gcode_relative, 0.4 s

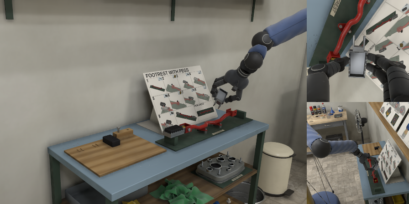R 620 -587 987, 56 -35 -75, 83 28 48, 44, tips 0 -34 176, 15 32 178, -15 32 178. Camera 231 864 1370, 45 -85 -28, -88 -48 3

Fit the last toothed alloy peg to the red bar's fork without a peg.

G91 G1 X-27.7 Y-68.0 Z-13.9 A13.3 B14.3 C-12.3 S29.2
